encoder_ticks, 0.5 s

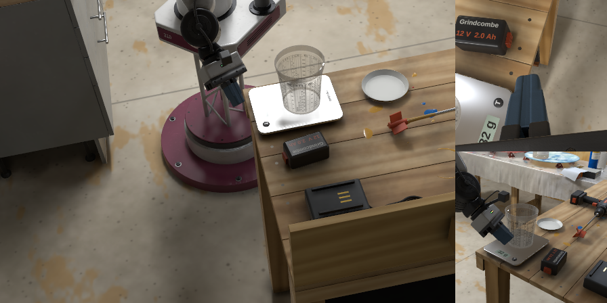R joints -41 1 26 108 -88 -19 -115, 590 573 142, 30 69 -66, 93 -35 6, 0. Camera 1574 1421 1398, -49 -45 -74, -58 81 -11
1583,2061,2339,3281,1052,1834,745,0

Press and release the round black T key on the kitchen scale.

1633,2110,2342,3268,938,1637,682,0
